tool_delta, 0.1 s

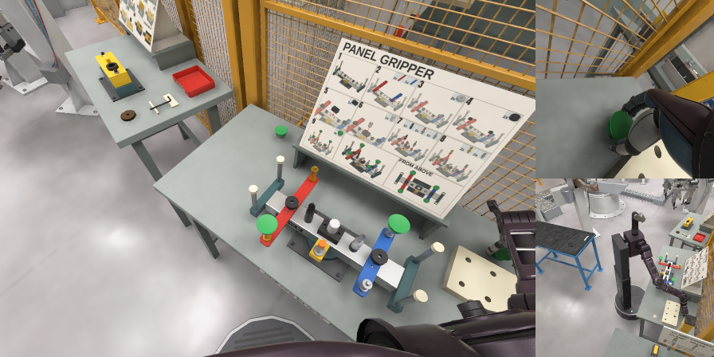R 636 670 222, 0 100 -1, 99 0 -11, 38, tips 12 11 104, 20 62 105, 5 61 105, -8 34 48, -18 34 44. Base. Head -8 55. Camera 691, 0 82 57, 100 0 0

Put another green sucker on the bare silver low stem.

R489496457500501495485t501508499i499495499m500496499r499501499l500501499 B500500500 E501500
